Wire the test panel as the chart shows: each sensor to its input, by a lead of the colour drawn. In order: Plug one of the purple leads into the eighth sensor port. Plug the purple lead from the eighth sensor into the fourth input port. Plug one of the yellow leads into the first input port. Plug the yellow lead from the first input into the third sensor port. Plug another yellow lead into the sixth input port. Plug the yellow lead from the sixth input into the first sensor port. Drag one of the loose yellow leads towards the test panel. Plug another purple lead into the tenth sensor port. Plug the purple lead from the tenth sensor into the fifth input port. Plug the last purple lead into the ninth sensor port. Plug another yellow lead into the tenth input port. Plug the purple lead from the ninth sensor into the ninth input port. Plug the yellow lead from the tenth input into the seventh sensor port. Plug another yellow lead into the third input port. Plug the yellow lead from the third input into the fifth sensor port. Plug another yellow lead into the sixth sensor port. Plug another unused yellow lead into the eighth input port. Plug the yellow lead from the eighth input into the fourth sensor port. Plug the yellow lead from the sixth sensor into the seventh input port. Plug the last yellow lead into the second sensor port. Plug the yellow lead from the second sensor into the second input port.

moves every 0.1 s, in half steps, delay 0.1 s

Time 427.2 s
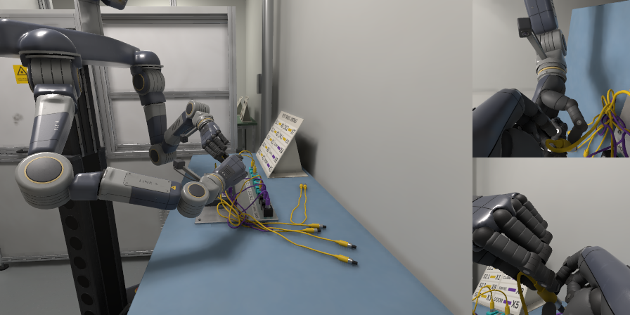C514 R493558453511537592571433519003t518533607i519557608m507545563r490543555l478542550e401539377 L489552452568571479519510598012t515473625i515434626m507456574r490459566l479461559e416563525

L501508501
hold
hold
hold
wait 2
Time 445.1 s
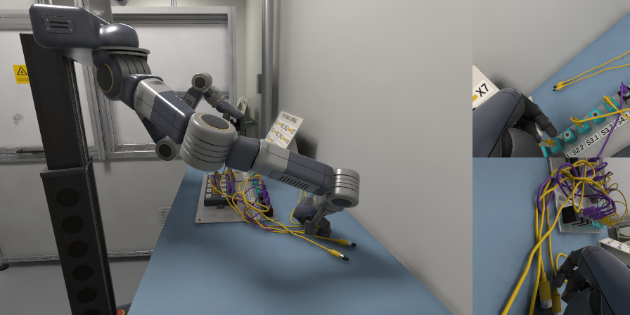C514 R552594419538586533435500576016t517525607i517569608m507543574r490540566l479539559e483520377 L494541498500600500400500497010t515471624i515436625m506457574r490460566l478461560e428554512

R497502500
R503502497
R507504493
R504504493
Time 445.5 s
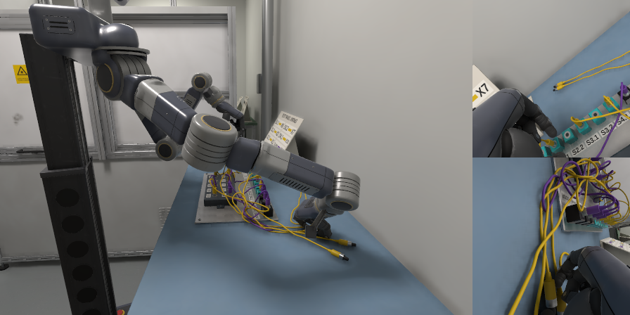C514 R553596419538587533435500576016t517525607i517569608m507543574r490540566l479539559e484521379 L494541498500600500400500497010t515471624i515436625m506457574r490460566l478461560e428554512

R500504497t500504500i500496500
R497504500t501505500
R497504500i501495500
Ri501496500
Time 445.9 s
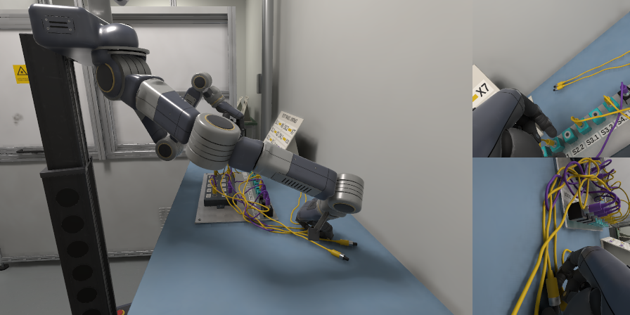C514 R554596418538586533435500576012t517528606i517567607m507543574r490540566l479539559e485521381 L494541498500600500400500497010t515471624i515436625m506457574r490460566l478461560e428554512

Ri500496500
Rt500501500i500496501
Rt500502500i500496501
Ri500501501
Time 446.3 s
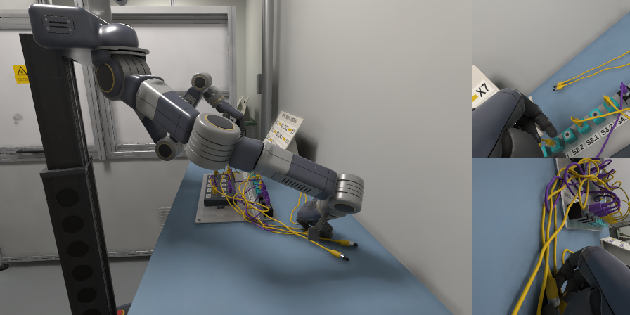C514 R554596418538586533435499576009t517530606i518564607m507543574r490540566l479539559e485521381 L494541498500600500400500497010t515471624i515436625m506457574r490460566l478461560e428554512

Rt501502499i501498499
Rt501505498i501495498m500500497r500500497l500501498
Rt501506497i501492497l501500497
Ri501493498m500500497r500500497l501501497
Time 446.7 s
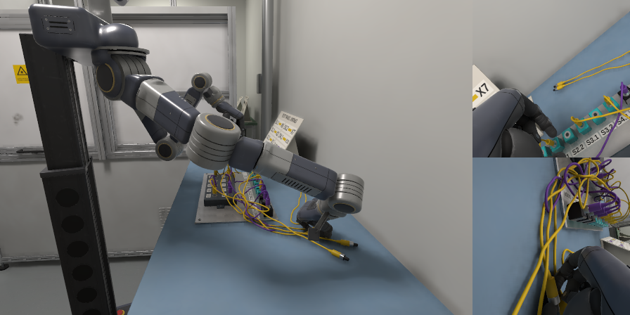C514 R554596418538586533435499576006t517532605i518563606m507543573r490540565l479539559e485521381 L494541498500600500400500497010t515471624i515436625m506457574r490460566l478461560e428554512

Rt501505499m500500497r500500497l501501497
Ri501494499m500500497r500500497
Rm500500497r500500497l500500498
R497496500t500505498i501493498m500500497r500500497l500500498
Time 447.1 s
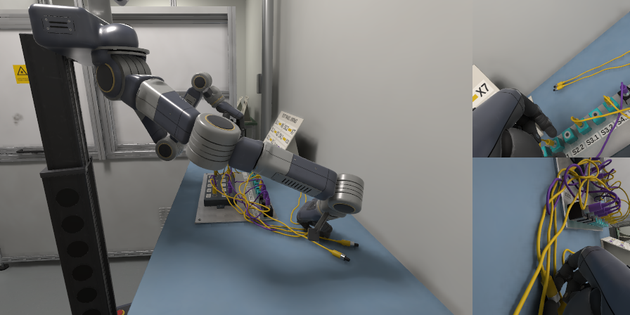C514 R554596418538586533435499576002t518535605i518560606m507543569r490540561l479540555e485521381 L494541498500600500400500497010t515471624i515436625m506457574r490460566l478461560e428554512

R497488500m500500497l500500498
R497476500t500505498i501494498m500500497r500501498l500501498
R497466500t500503499i501496499r500501498
R496462502t500502499i500497499m500501499l500501499
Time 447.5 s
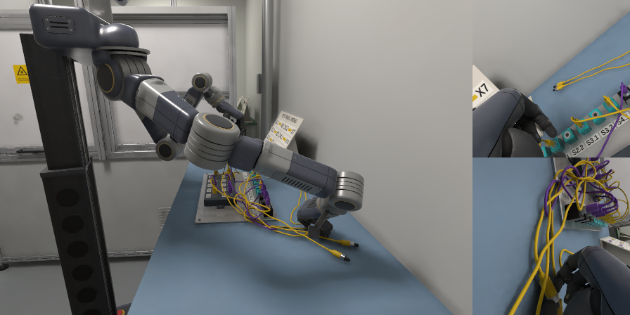C514 R554594418538587533435500576002t518535605i518559607m507543565r490540558l479540552e484520379 L495541498500600500400500497010t515471624i515436625m506457574r490460566l478461560e428554512

R496462502r499502500
R497476500m500501501l500500501
hold
hold
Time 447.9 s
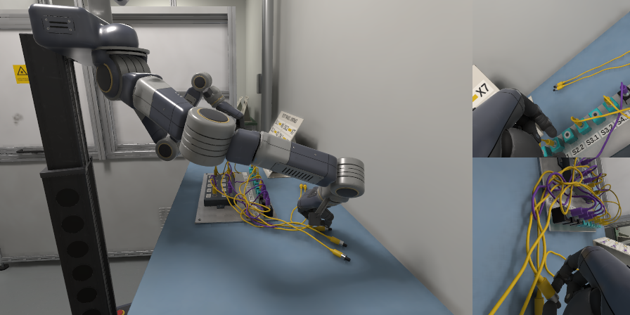C514 R554587418538587533435500576003t518534605i518560608m507544564r490542557l478541552e483517375 L494541498500600500400500497010t515471624i515436625m506457574r490460566l478461560e428554512

hold
hold
hold
R496498502
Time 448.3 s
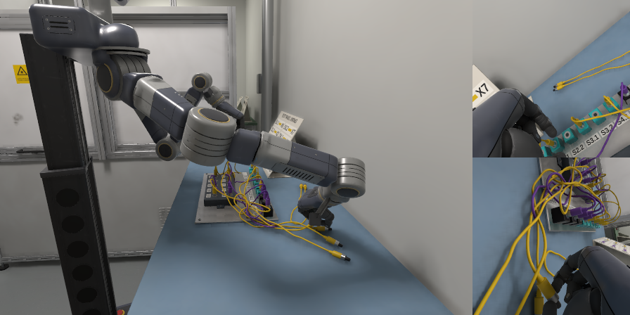C514 R554588418538587533435500576003t518534605i518560608m507545565r490543558l478541553e483517375 L494541498500600500400500497010t515471624i515436625m506457574r490460566l478461560e428554512

R495498503
hold
hold
R497498500
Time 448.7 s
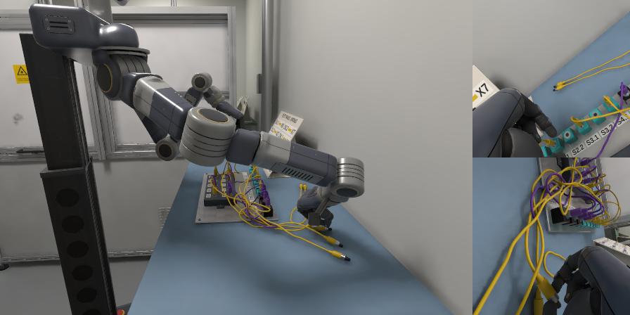C514 R554588418538586533435500576003t518534605i518560608m507545565r490543558l478541553e483517375 L494541498500600500400500497010t515471624i515436625m506457574r490460566l478461560e428554512

hold
hold
hold
hold
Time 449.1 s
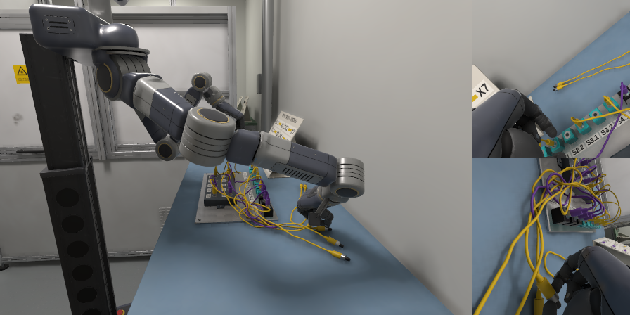C514 R554588418538586533435500576003t518534605i518560608m507545565r490543558l478541553e483517375 L494541498500600500400500497010t515471624i515436625m506457574r490460566l478461560e428554512

hold
hold
hold
hold
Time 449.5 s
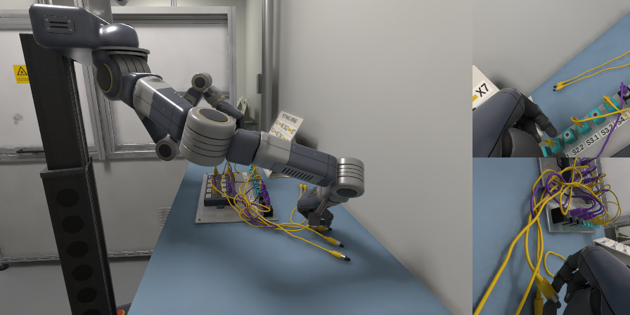C514 R554588418538586533435500576003t518534605i518560608m507545565r490543558l478541553e483517375 L494541498500600500400500497010t515471624i515436625m506457574r490460566l478461560e428554512

hold
hold
hold
hold
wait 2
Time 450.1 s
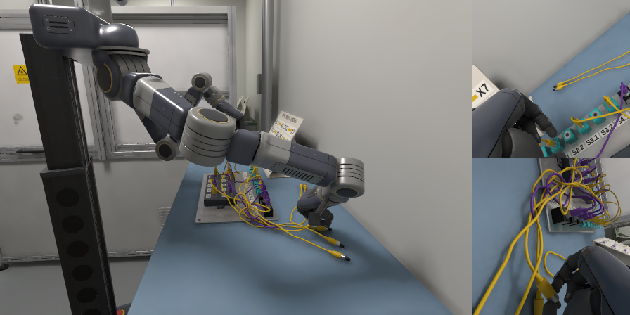C514 R554588418538586533435500576003t518534605i518560608m507545565r490543558l478541553e483517375 L494541498500600500400500497010t515471624i515436625m506457574r490460566l478461560e428554512

hold
hold
hold
hold
hold
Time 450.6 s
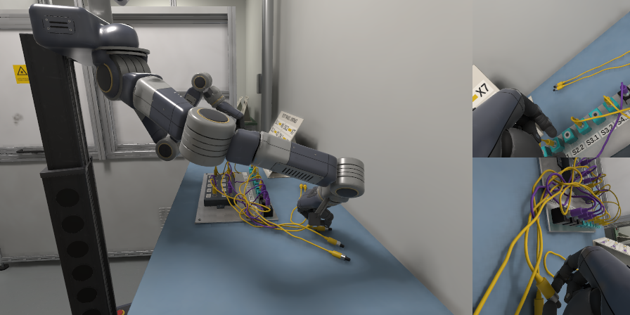C514 R554588418538586533435500576003t518534605i518560608m507545565r490543558l478541553e483517375 L494541498500600500400500497010t515471624i515436625m506457574r490460566l478461560e428554512

hold
hold
hold
hold
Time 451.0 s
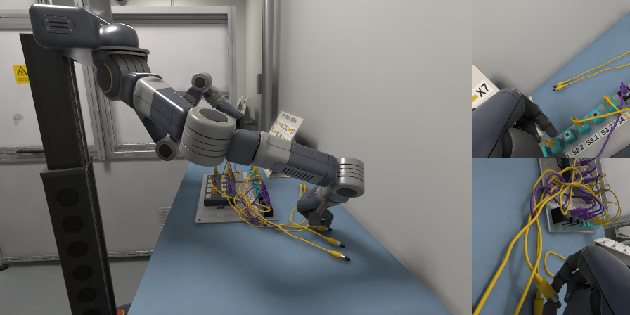C514 R554588418538586533435500576003t518534605i518560608m507545565r490543558l478541553e483517375 L494541498500600500400500497010t515471624i515436625m506457574r490460566l478461560e428554512

hold
hold
hold
hold
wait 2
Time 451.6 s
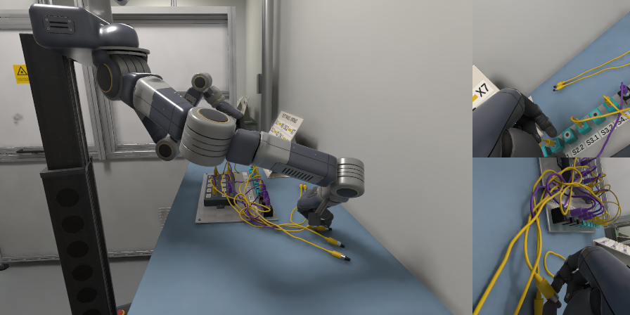C514 R554588418538586533435500576003t518534605i518560608m507545565r490543558l478541553e483517375 L494541498500600500400500497010t515471624i515436625m506457574r490460566l478461560e428554512

hold
hold
hold
hold
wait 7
